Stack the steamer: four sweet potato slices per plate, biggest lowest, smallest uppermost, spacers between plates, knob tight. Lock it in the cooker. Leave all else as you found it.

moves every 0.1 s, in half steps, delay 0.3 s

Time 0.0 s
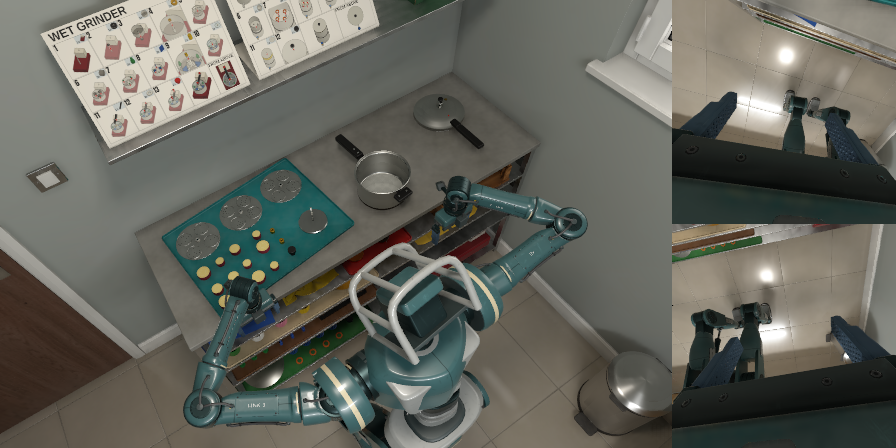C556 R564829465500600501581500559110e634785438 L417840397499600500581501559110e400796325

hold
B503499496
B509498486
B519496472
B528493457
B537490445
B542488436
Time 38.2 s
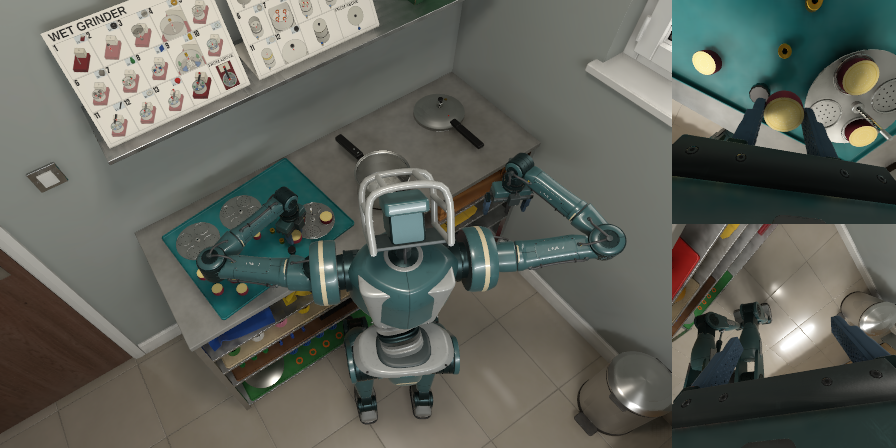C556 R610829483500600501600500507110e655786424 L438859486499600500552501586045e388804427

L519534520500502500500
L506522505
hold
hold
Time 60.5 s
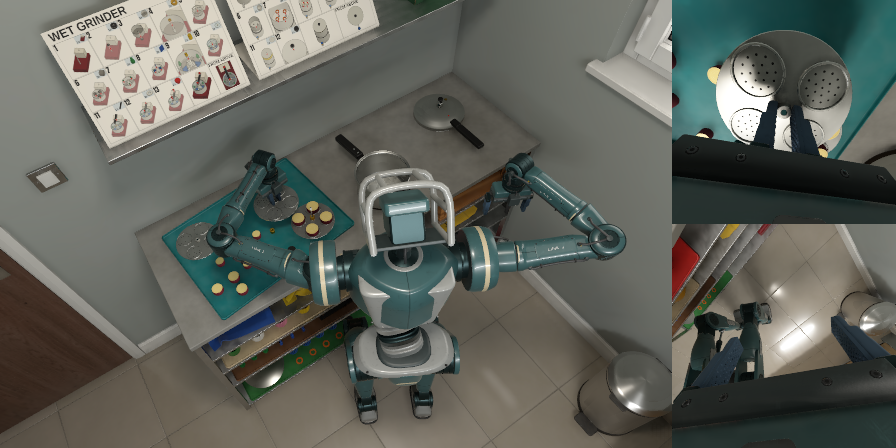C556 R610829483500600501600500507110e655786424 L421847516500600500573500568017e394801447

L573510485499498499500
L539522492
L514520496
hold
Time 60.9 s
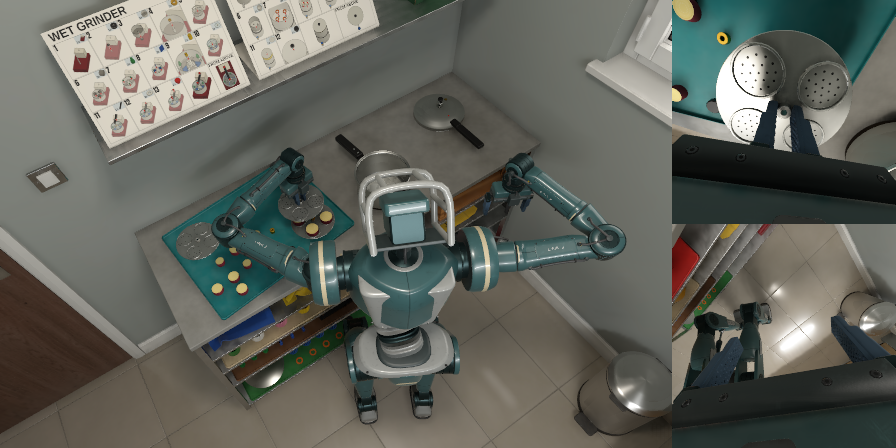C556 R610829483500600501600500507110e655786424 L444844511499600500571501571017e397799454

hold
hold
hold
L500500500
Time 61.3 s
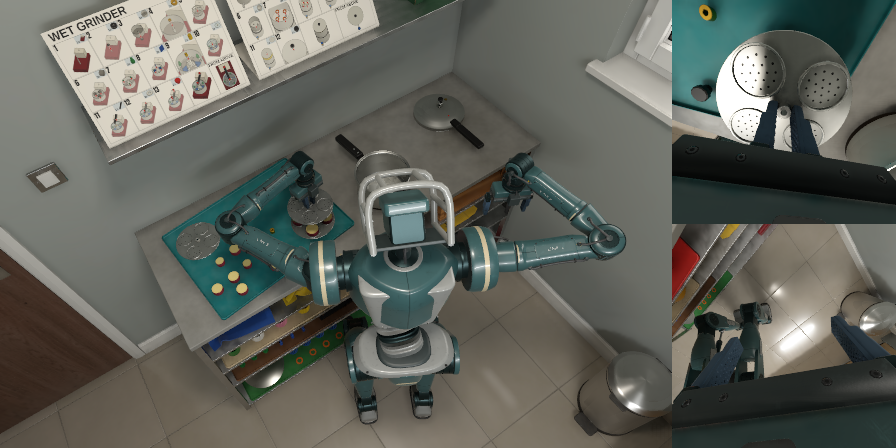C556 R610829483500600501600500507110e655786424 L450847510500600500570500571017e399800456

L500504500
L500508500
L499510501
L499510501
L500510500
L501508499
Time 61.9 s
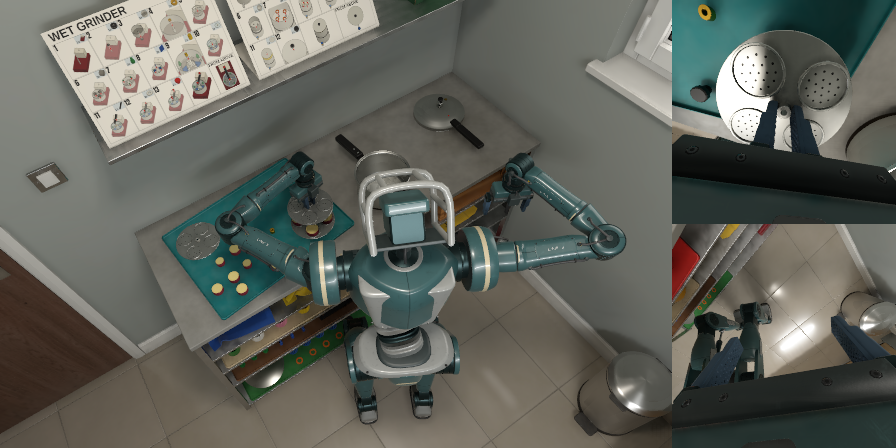C556 R610829483500600501600500507110e655786424 L450848510500600500570500571017e398801456

L500508500
L500508500
L500510500
L500508500
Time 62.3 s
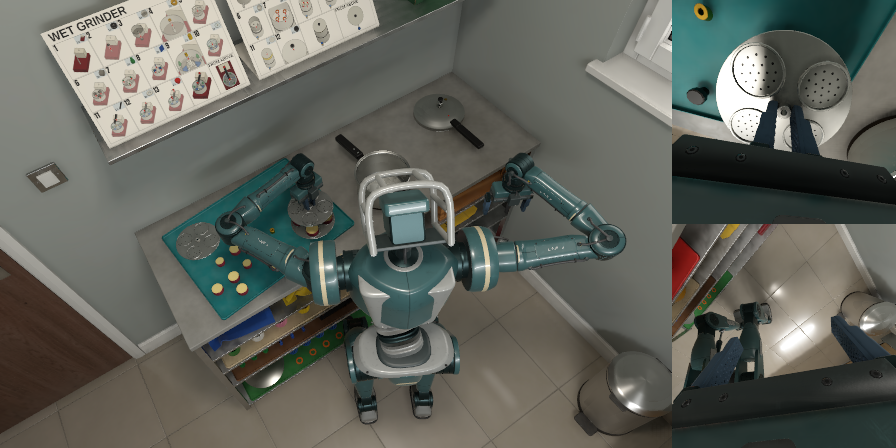C556 R610829483500600501600500507110e655786424 L450850510500600500570500571017e398802456

L500508500
L500508500
hold
hold
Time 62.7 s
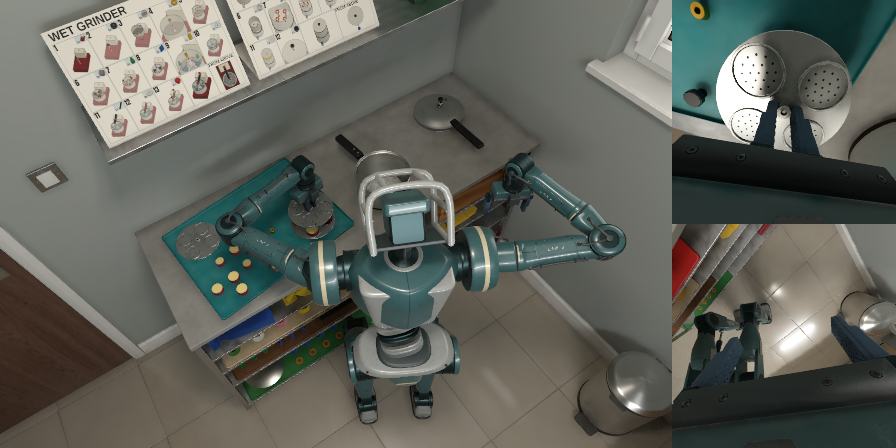C556 R610829483500600501600500507110e655786424 L450852510500600500570501571017e398802456

hold
L500510500500498500500
L500524500
L501536499
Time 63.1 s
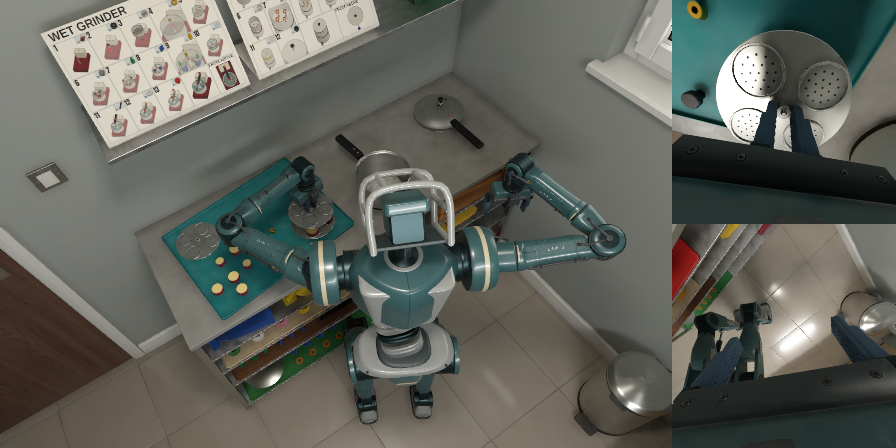C556 R610829483500600501600500507110e655786424 L450853511500600500570500571017e398803456

L500540500
L500532500
L500518500501500499500
L500506500
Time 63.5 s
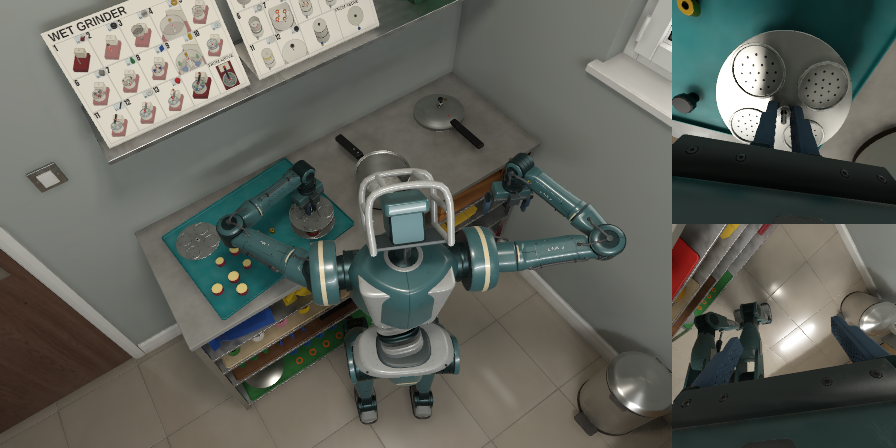C556 R610829483500600501600500507110e655786424 L450858511500600500570500572017e398804456

hold
hold
L500500500500500500510
L500500500500500500507
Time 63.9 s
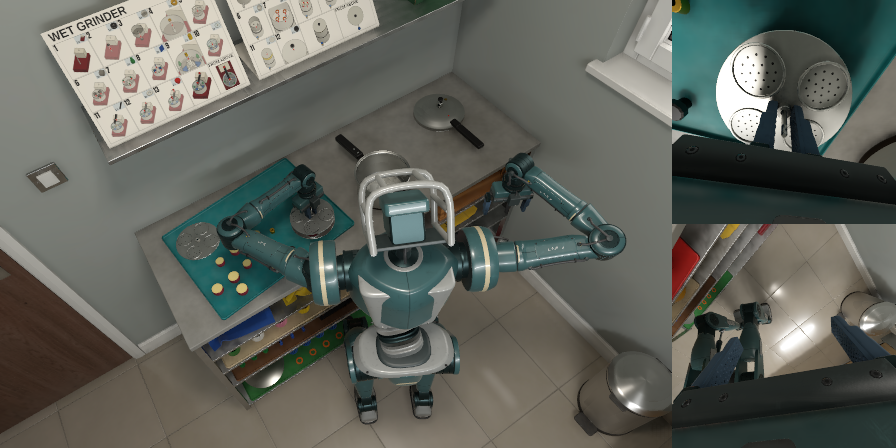C556 R610829483500600501600500507110e655786424 L450863510500600500570500572017e398806455

hold
hold
L500496500
L500482500
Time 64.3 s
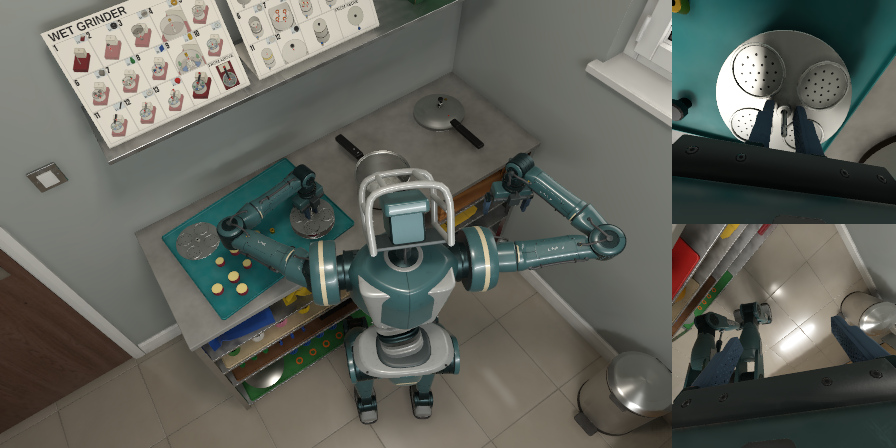C556 R610829483500600501600500507110e655786424 L450863511500600500570500572024e398806455

L500460500500500500530
L496430499
L493406496
L483394492e495460490
L468396487e491458481
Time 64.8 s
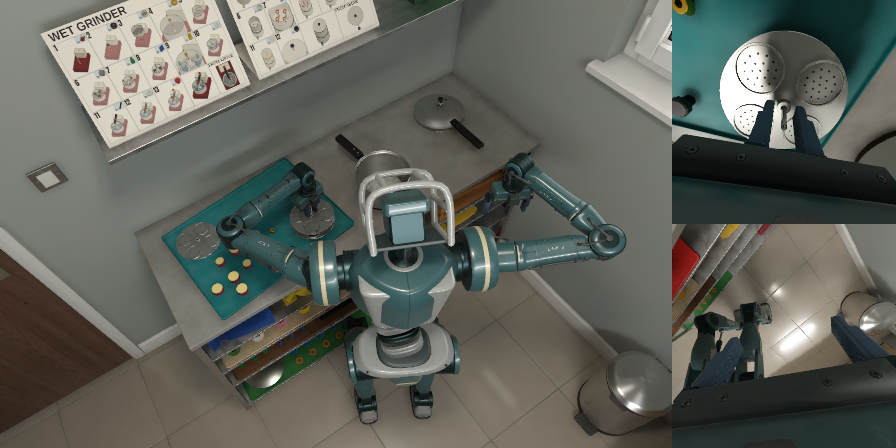C556 R610829483500600501600500507110e655786424 L450860511500600500570500572024e398805455

L448410480
L429430471
L413460465
L404490460
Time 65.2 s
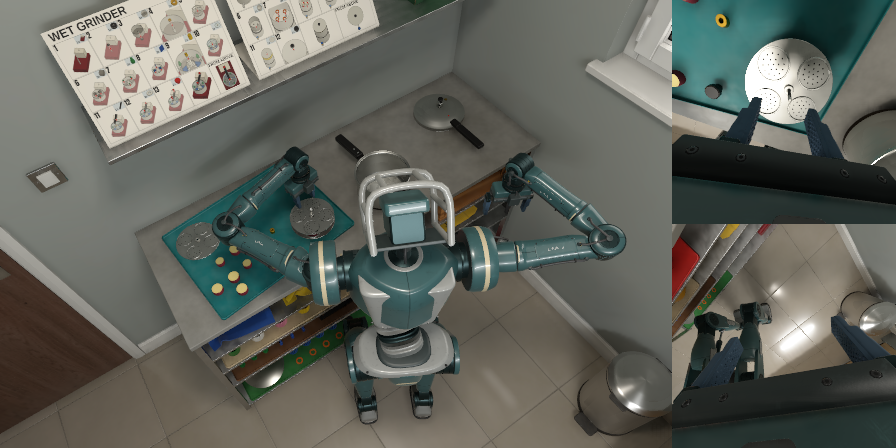C556 R610829483500600501600500507110e655786424 L447840509500600501570499572054e397797453

L400516458
L403534458
L409548461
L412556464
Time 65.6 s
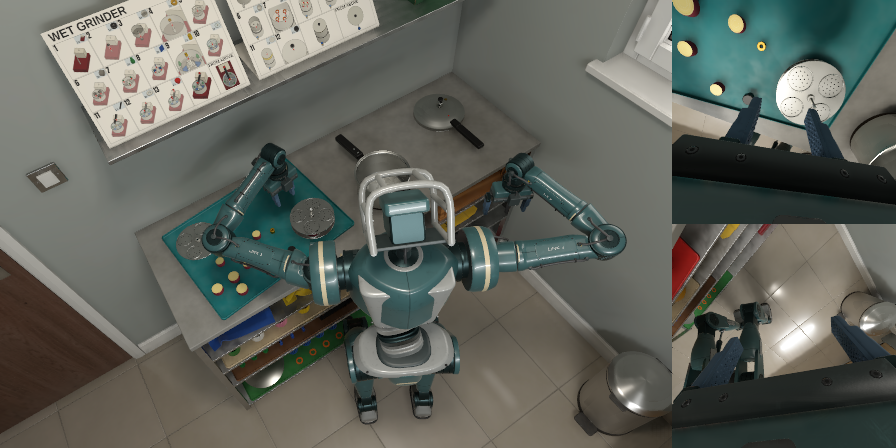C556 R610829483500600501600500507110e655786424 L431828503501600500570499572054e391797440

L413562465
L416566465
L419570465500498503500
L422572467
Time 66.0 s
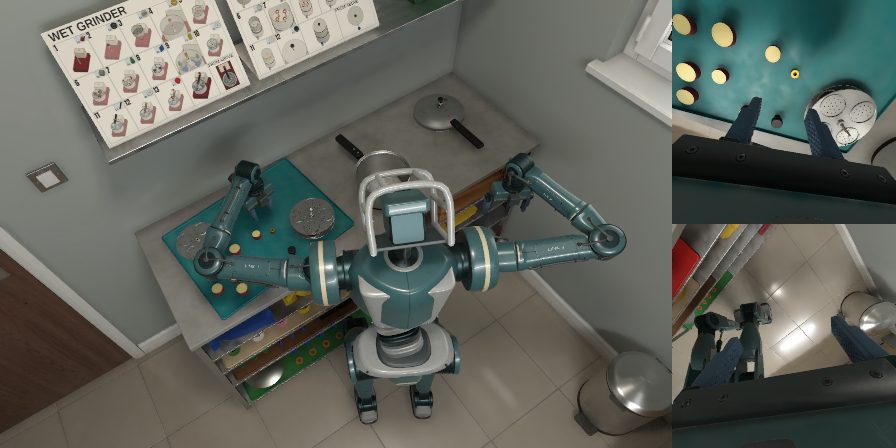C556 R610829483500600501600500507110e655786424 L409837493501600500570499572054e388800423

L426576468
L433574472
L449562479
L468542487
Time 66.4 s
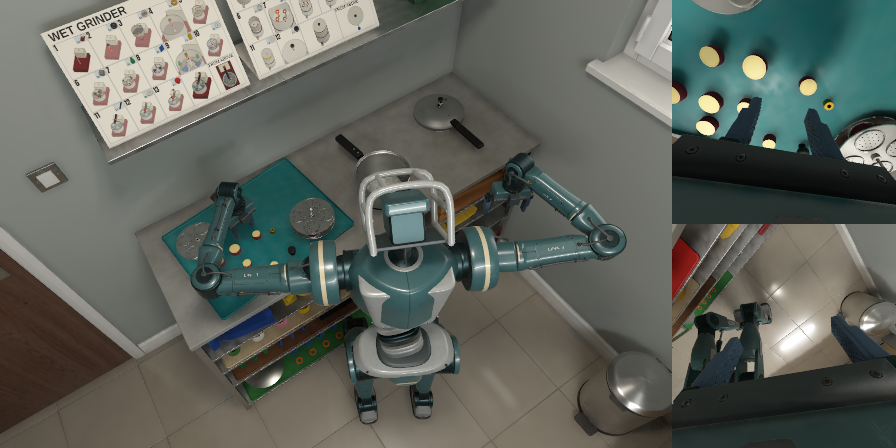C556 R610829483500600501600500507110e655786424 L392852486500600500569500572054e387801411

L487522494
hold
L500500500
hold
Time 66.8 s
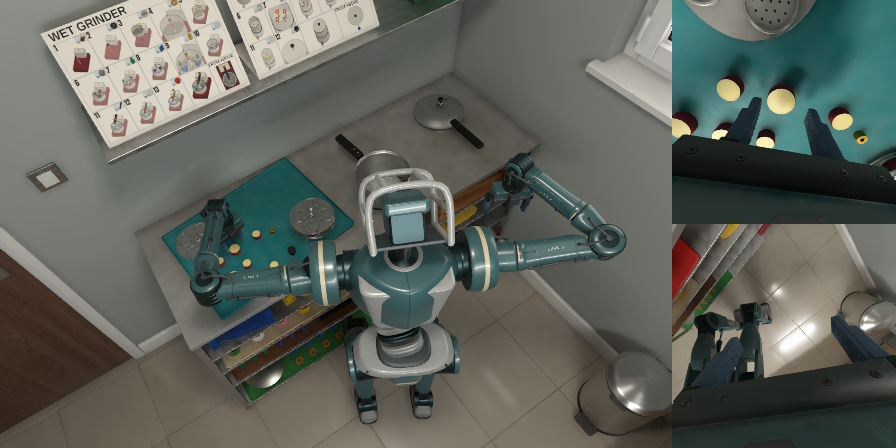C556 R610829483500600501600500507110e655786424 L381865481500600500569500572054e388801407

hold
L501504501
L501512501
L500522500
L499526499
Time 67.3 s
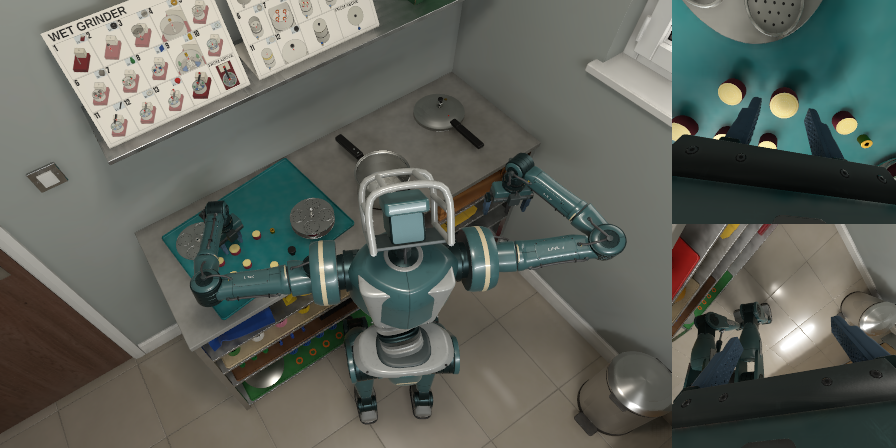C556 R610829483500600501600500507110e655786424 L380866481500600500569500572054e388801407

L500524500
L500516500
L500508500
hold
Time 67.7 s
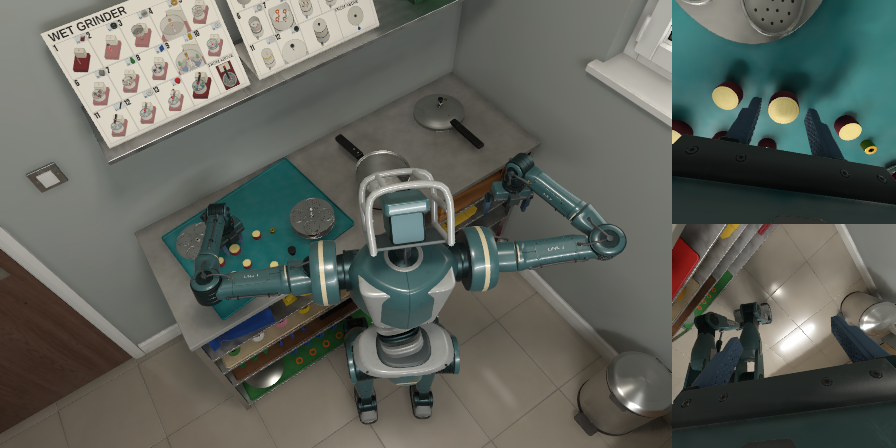C556 R610829483500600501600500507110e655786424 L380870481500600500569500572054e388801407

hold
L500500500500500500481
hold
hold
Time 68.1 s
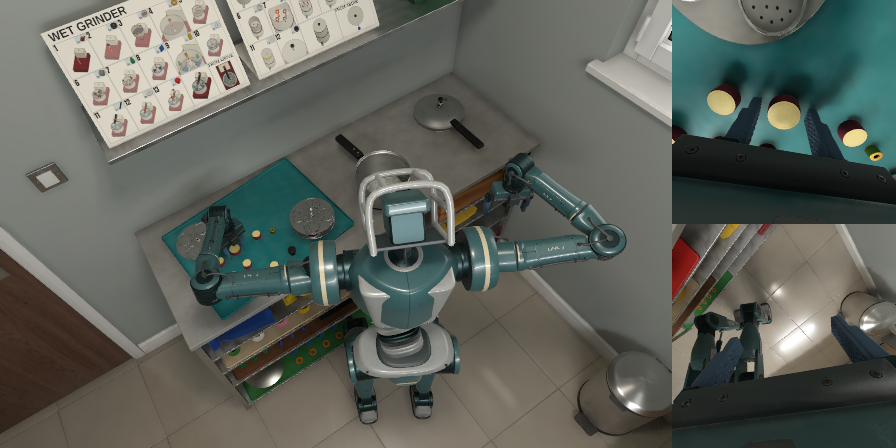C556 R610829483500600501600500507110e655786424 L380872481500600500569500572054e388801408

hold
L501496501
L504482501
L513468506
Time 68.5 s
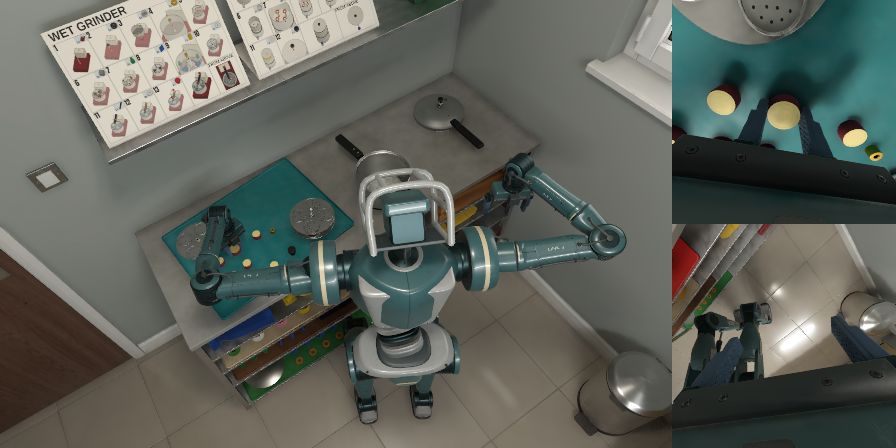C556 R610829483500600501600500507110e655786424 L380872481500600500569500572037e388801408

L538458524
L564454542
L583460551
L589468553
